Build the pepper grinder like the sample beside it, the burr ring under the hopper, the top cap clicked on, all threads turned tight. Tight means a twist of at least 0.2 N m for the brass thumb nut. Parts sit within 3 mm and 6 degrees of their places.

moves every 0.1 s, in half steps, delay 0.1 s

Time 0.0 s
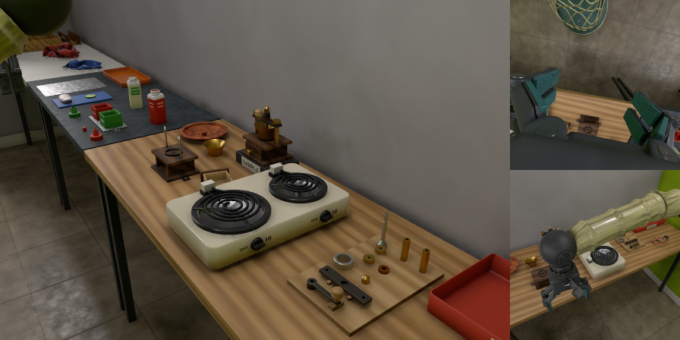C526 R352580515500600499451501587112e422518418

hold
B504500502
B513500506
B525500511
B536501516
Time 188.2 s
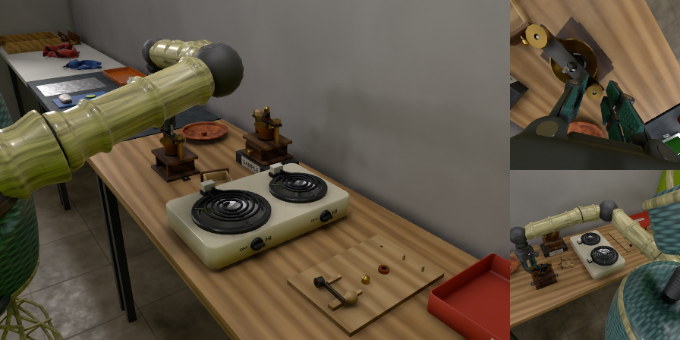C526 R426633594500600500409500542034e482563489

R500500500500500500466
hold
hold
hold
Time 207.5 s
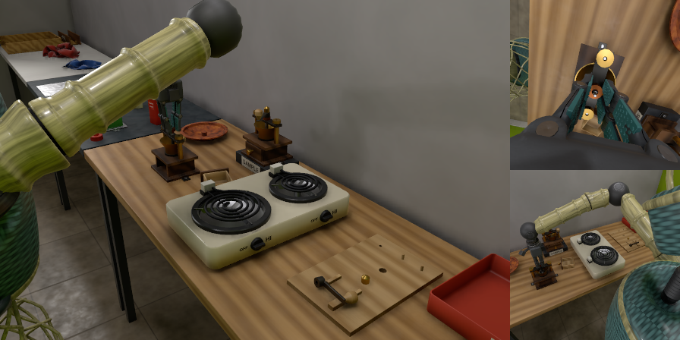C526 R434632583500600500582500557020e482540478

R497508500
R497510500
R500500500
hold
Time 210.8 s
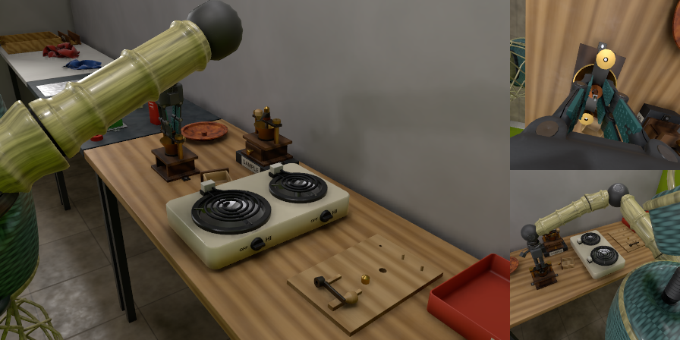C526 R434634583500600501583500556020e483541479

hold
hold
hold
hold
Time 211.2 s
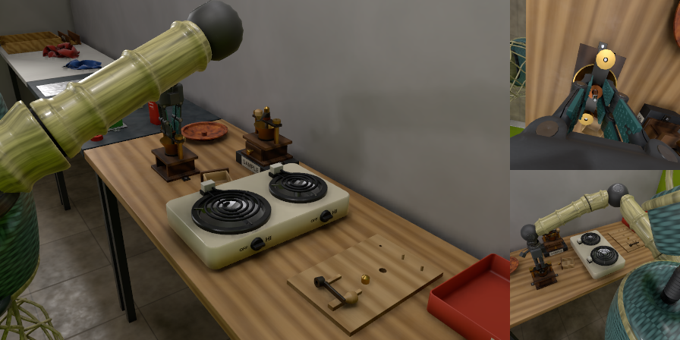C526 R434634583500600500582500557020e483541479

hold
R500500500500500500518
hold
hold
hold
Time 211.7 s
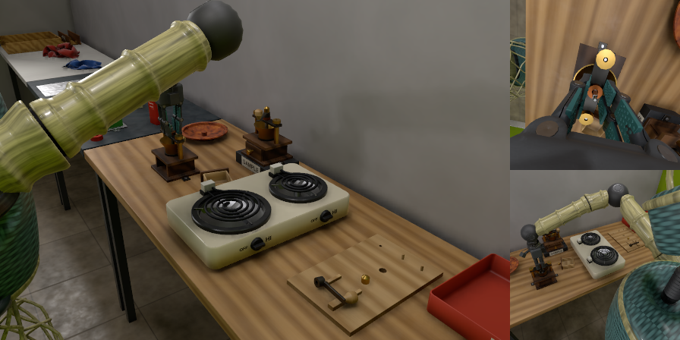C526 R434634583500600500582500557038e483541479

R498500499
hold
hold
R500488500
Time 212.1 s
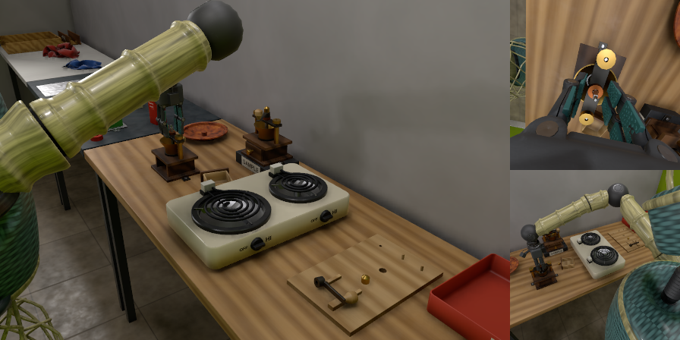C526 R434634583500600500582500557038e483541479

R497478500
R497482500
hold
hold
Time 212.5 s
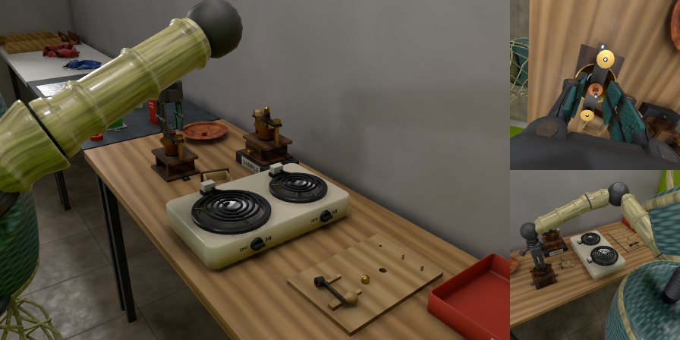C526 R434631583500600500582500557038e482539478

hold
hold
R498500499500500500475
hold
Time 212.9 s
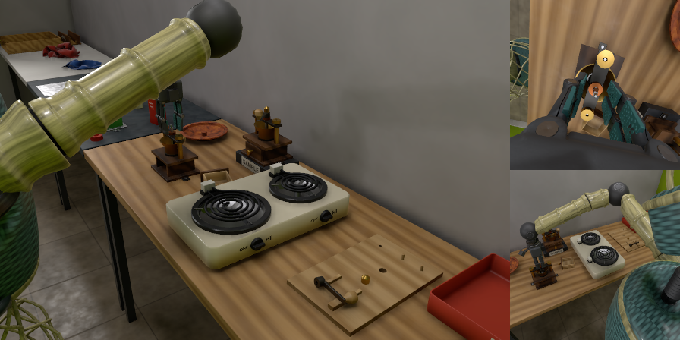C526 R433631583500600500582500557038e482539478

R500500500
hold
hold
R500504500
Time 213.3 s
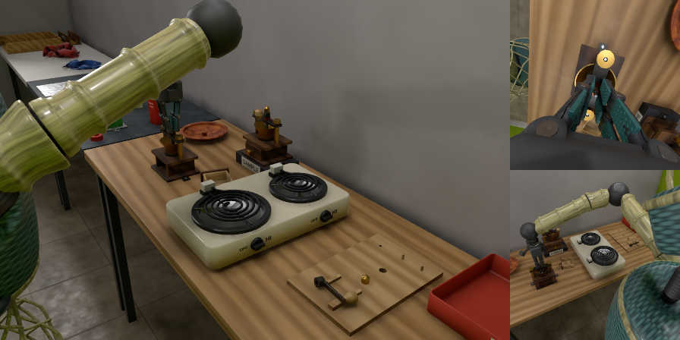C526 R434631583500600500582500557013e482539478

R500508500
R499510502
R499510502
R500514500
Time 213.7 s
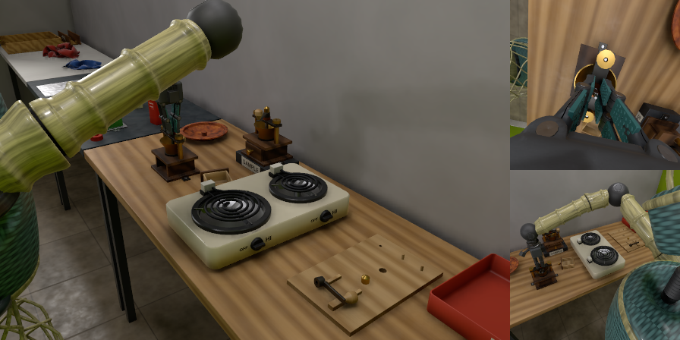C526 R434632583500600500582500557013e482540478

R500518500
R500520500
R500526500
R500530500
R499534502
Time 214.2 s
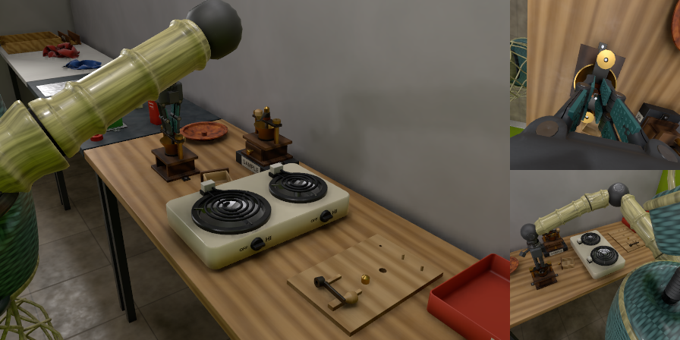C526 R434633583500600501582500557013e482540479

R500502503500500500500
hold
hold
hold
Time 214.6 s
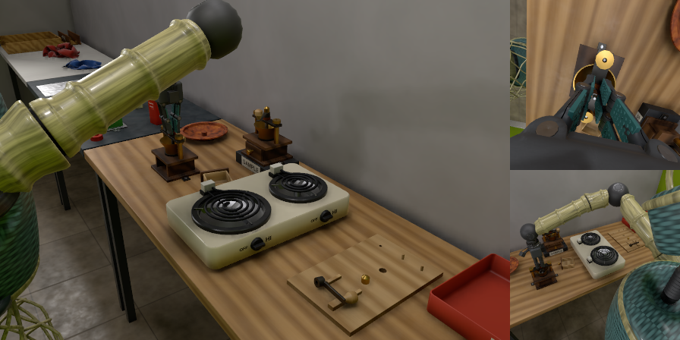C526 R434633583500600501582500557013e482540479

hold
hold
R498498499499500502500
R498492499
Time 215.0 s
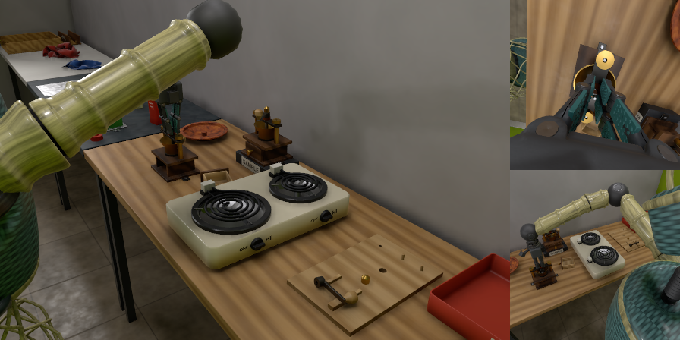C526 R434633583500600501582500557013e482540478

R500486500
R500484500
R498490499
hold
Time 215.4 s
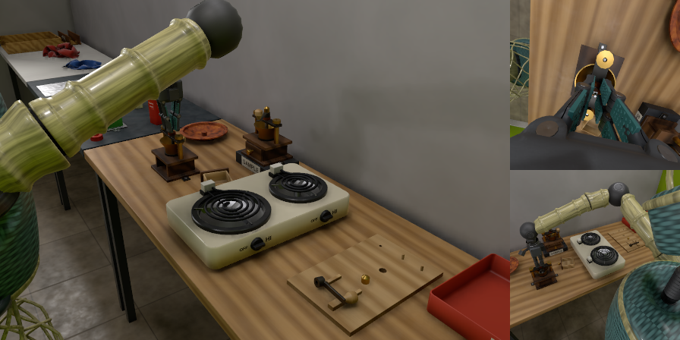C526 R433630583499600500582500557013e482539478

hold
hold
R501474498500500500529
R504448495500498500500
R519432474499494502500
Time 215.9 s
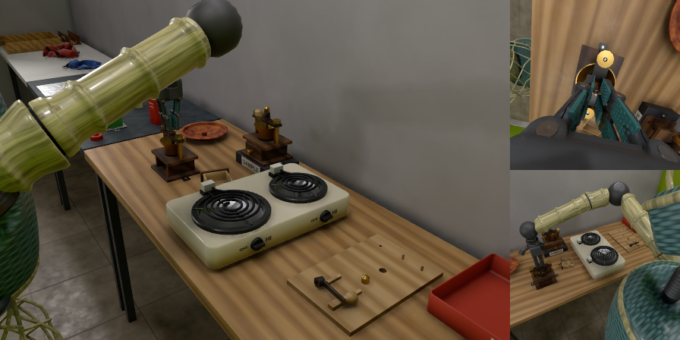C526 R434625583499600500582500557039e482537476

R535432448496488507500
R555446424495480512500
R569466407494476513500
R571480401494476513500
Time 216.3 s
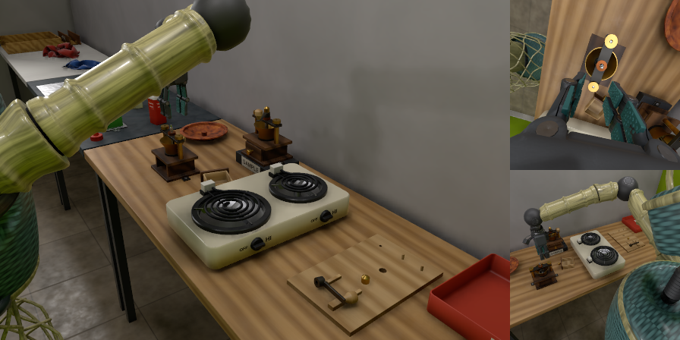C526 R442614571494600498575506565042e492535459

R573488399496474515500
R572494396496474515500
R575498396494474516500
R573500396494474516500
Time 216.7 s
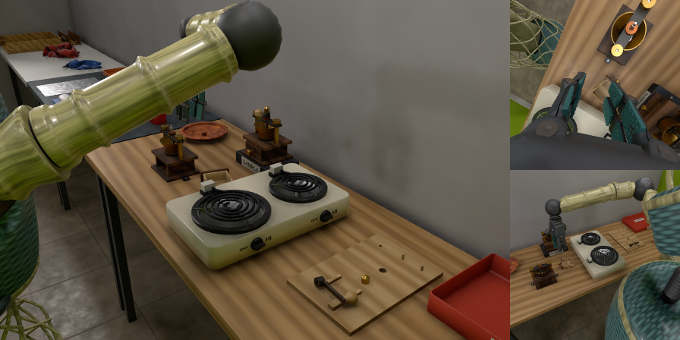C526 R458611549484599494561515578042e504541436

R571502398497474516500
R574504398497474516500
R575506396497476516500
R572510396499476517500
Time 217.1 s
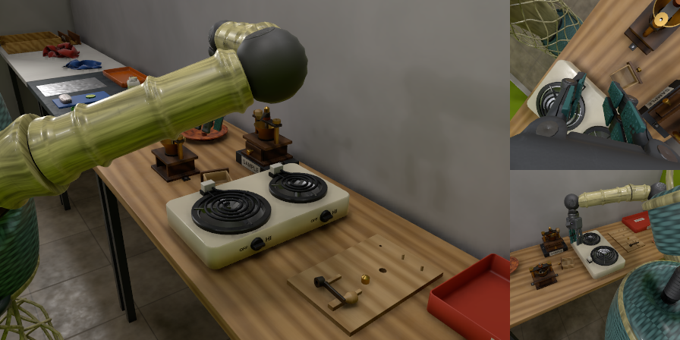C526 R474611527474596488543522588042e511548413

R572512396499474517500
R572512396499474517500
R574512398500476518500
R574514398502476517500e503544412
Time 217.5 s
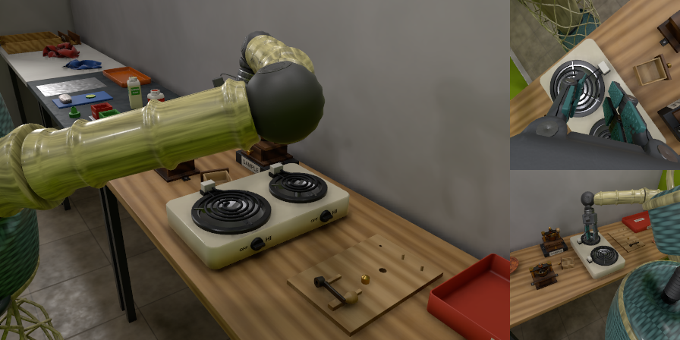C526 R489613505464592483523526594042e514557392

R573516399502476517500e501546418
R571516398502476517500
R571518398503478518500
R571520398503478518500
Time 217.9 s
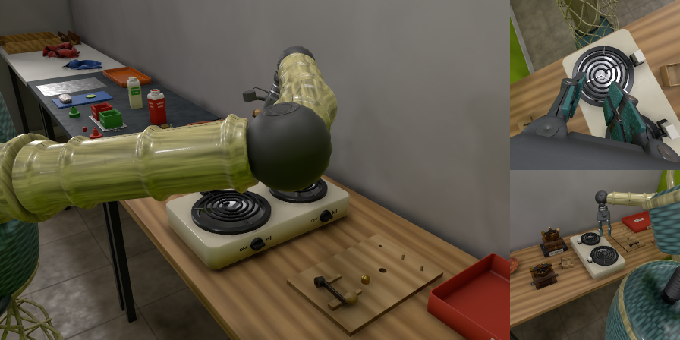C526 R505616484456587479503525597042e513565375

R571522398503478518500e487516440
R573524399505478519500e484490448
R571524401505478519500e482472456
R570524400506478518500e483462468
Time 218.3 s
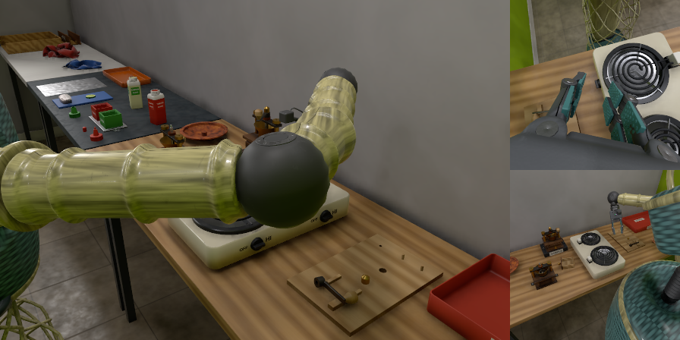C526 R520621462447581475485520597042e510564363

R570528400506478518500e483458476
R570532402506480518500e486454489
R570536402506480518500e491468498
R569542404509480518500e498498496
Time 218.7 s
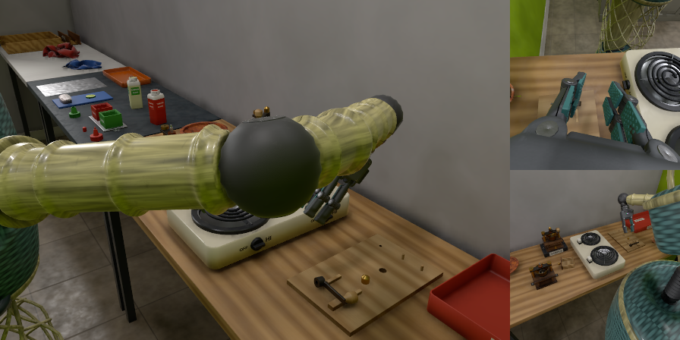C526 R536627441439574471469511594042e507557359

R565550409507482516500e504526493
R551562425504486514500
R538570448502490510500
R519562474502492504500
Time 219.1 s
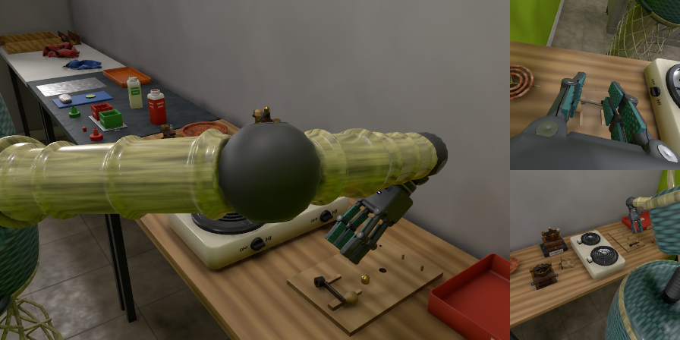C526 R548639424434568468458501591042e508563359

R505546491
R497522500
R496506502
hold
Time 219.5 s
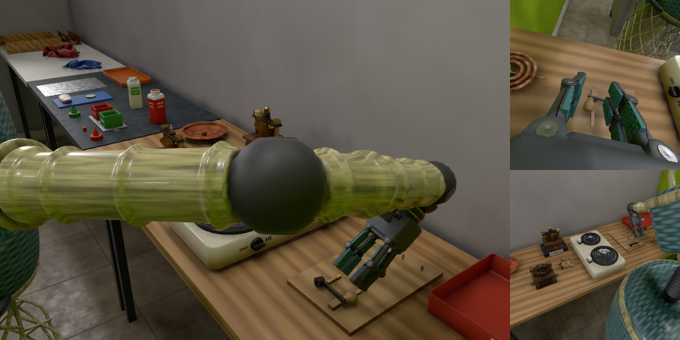C526 R550647421434567467456500590042e509565360

hold
hold
R501502498
hold
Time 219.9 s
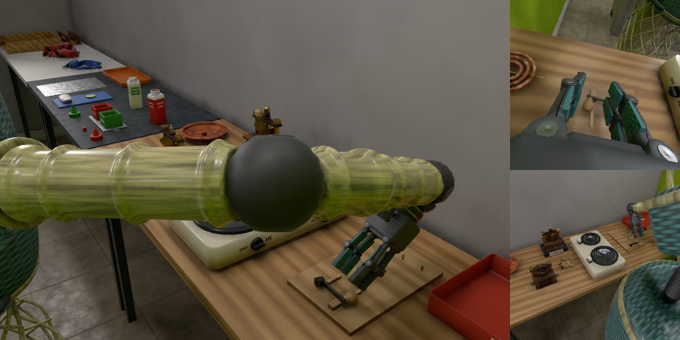C526 R550647421434567467456500590042e509565360

hold
hold
hold
hold
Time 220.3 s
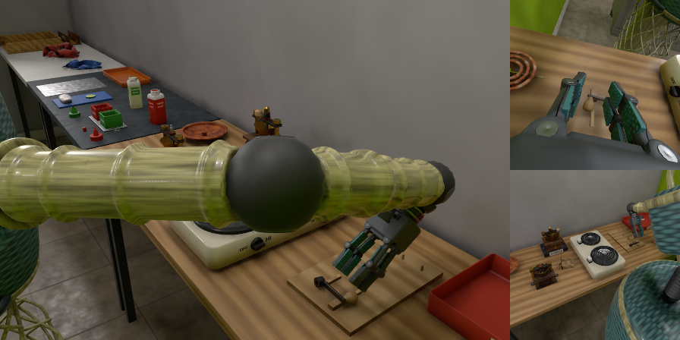C526 R550647422434567467456500590042e509565360

R499498502
hold
hold
hold
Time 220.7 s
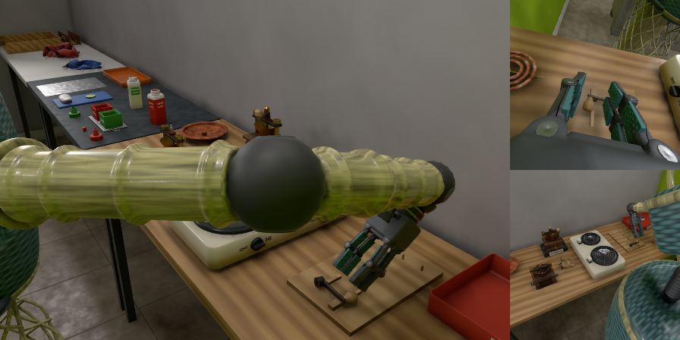C526 R550647422434567467456500590042e509565360

R494518501
R490536500
R493542499499502502500
R497536500
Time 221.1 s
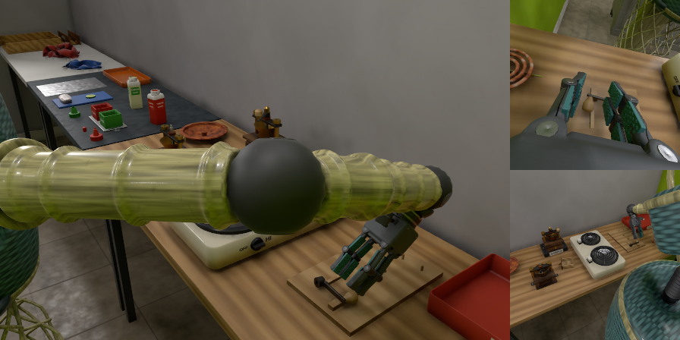C526 R549652421434567467456500590042e510567361

R497528500
R497520500
hold
hold
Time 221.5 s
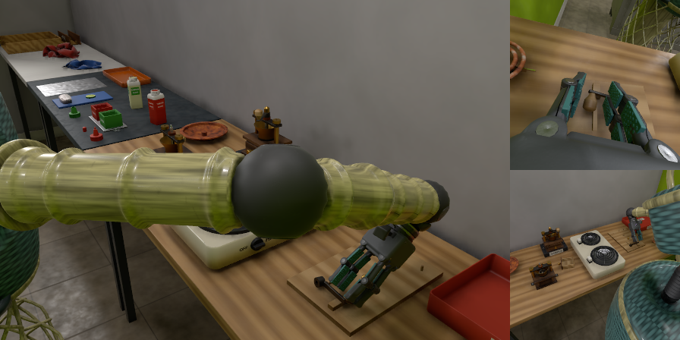C526 R549658421433567467456500590042e510569362

hold
hold
hold
R499500502500500500460
R499500502500500500460
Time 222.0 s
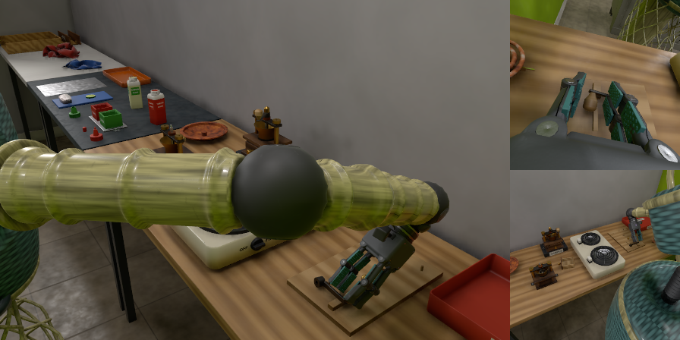C526 R549658421433567467456500590037e510569362

R499498502500500500463
hold
hold
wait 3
R497484500
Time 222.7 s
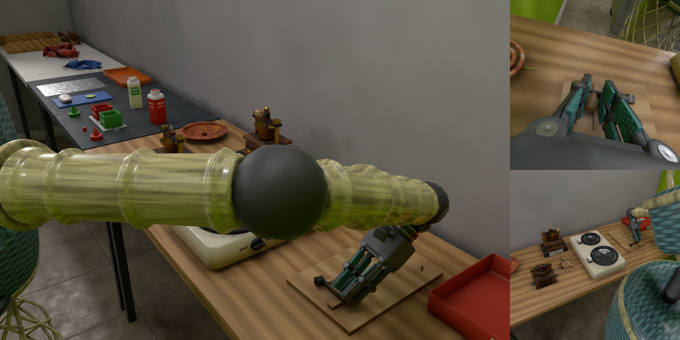C526 R549658421433567467456500590022e510569362

R497468500
R499462502
R499464502
R499478502
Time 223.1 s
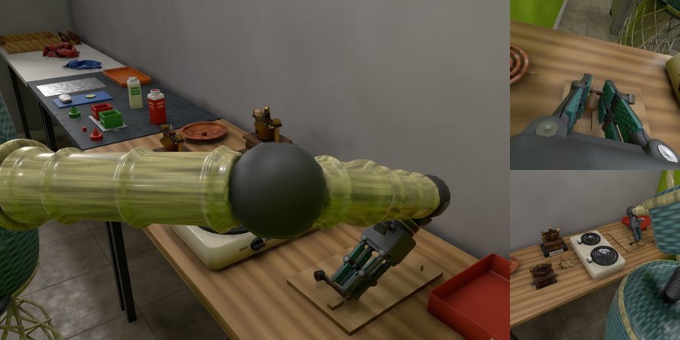C526 R548652421433567467456500590022e509567360

hold
hold
hold
hold
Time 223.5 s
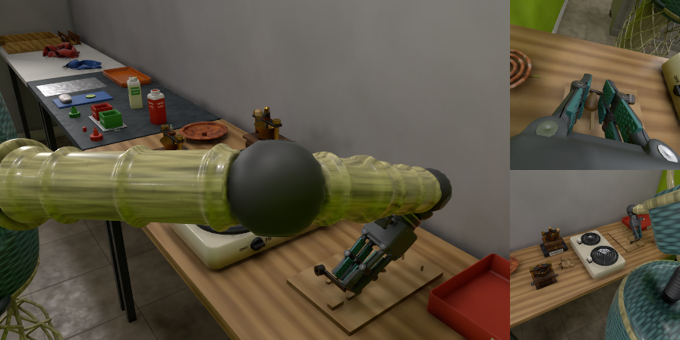C526 R549651421433567467456500590022e509566360

R494496498509498489500
R491494495515496479500
R486492491517496473500
R485494493519496471500
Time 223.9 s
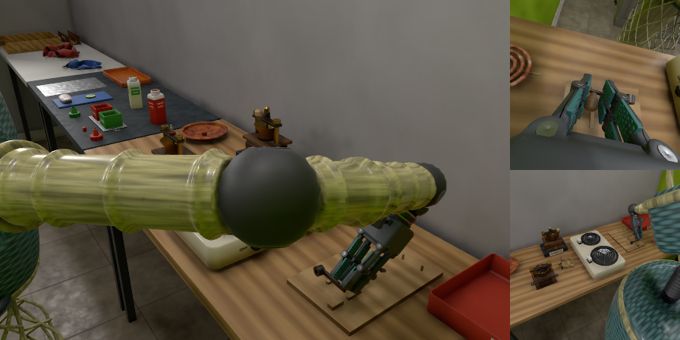C526 R547650420443577472454498589022e505566351

R487496494520496472500
R487496494520496472500
R487496494519496471500
R487496494520496470500
